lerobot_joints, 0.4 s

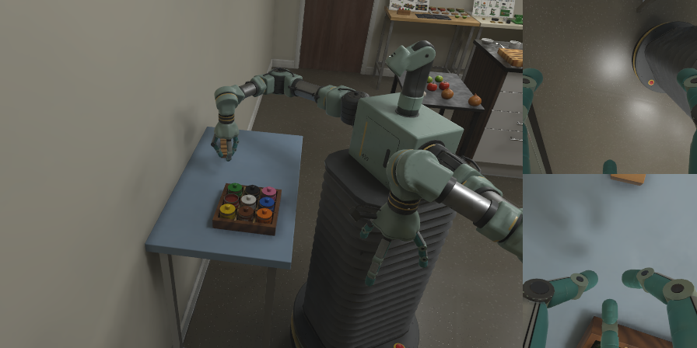R joints 82 73 -82 101 -127 109 28, 438 -452 85, 0 1 -100, -82 58 0, 30, tips 0 -23 146, 20 11 146, -20 12 146. L joints 128 72 -99 125 -114 133 -84, 329 353 265, 0 0 -100, 0 -100 0, 142, tips 0 82 147, 71 -41 147, -71 -41 147. Torso joints 332. Base. Camera 849 809 908, -34 -75 -57, -92 38 4
{"right_j1.pos": 82.1, "right_j2.pos": 73.1, "right_j3.pos": -82.4, "right_j4.pos": 101.1, "right_j5.pos": -127.2, "right_j6.pos": 109.5, "right_j7.pos": 28.0, "right_grip.pos": 21, "right_thumb_x.pos": 0.0, "right_thumb_y.pos": -23.0, "right_thumb_z.pos": 146.2, "right_index_x.pos": 20.4, "right_index_y.pos": 11.3, "right_index_z.pos": 146.3, "right_middle_x.pos": -20.3, "right_middle_y.pos": 11.6, "right_middle_z.pos": 146.3, "left_j1.pos": 127.7, "left_j2.pos": 72.4, "left_j3.pos": -99.1, "left_j4.pos": 125.3, "left_j5.pos": -113.7, "left_j6.pos": 132.9, "left_j7.pos": -83.5, "left_grip.pos": 100, "left_thumb_x.pos": 0.0, "left_thumb_y.pos": 82.0, "left_thumb_z.pos": 146.6, "left_index_x.pos": 71.1, "left_index_y.pos": -41.0, "left_index_z.pos": 146.5, "left_middle_x.pos": -71.1, "left_middle_y.pos": -41.0, "left_middle_z.pos": 146.5, "t1.pos": 332.0, "forward.pos": 0.0, "left.pos": 0.0, "turn_left.pos": 0.0}

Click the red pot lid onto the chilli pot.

{"right_j1.pos": 79.9, "right_j2.pos": 82.6, "right_j3.pos": -82.9, "right_j4.pos": 89.8, "right_j5.pos": -124.1, "right_j6.pos": 105.0, "right_j7.pos": 9.4, "right_grip.pos": 21, "right_thumb_x.pos": 0.0, "right_thumb_y.pos": -22.3, "right_thumb_z.pos": 146.2, "right_index_x.pos": 19.8, "right_index_y.pos": 11.3, "right_index_z.pos": 146.2, "right_middle_x.pos": -20.1, "right_middle_y.pos": 11.2, "right_middle_z.pos": 146.3, "left_j1.pos": 127.7, "left_j2.pos": 72.3, "left_j3.pos": -99.1, "left_j4.pos": 125.3, "left_j5.pos": -113.8, "left_j6.pos": 132.9, "left_j7.pos": -83.5, "left_grip.pos": 100, "left_thumb_x.pos": 0.0, "left_thumb_y.pos": 82.0, "left_thumb_z.pos": 146.6, "left_index_x.pos": 71.1, "left_index_y.pos": -41.0, "left_index_z.pos": 146.5, "left_middle_x.pos": -71.1, "left_middle_y.pos": -41.0, "left_middle_z.pos": 146.5, "t1.pos": 332.0, "forward.pos": -0.1, "left.pos": -0.2, "turn_left.pos": 0.0}
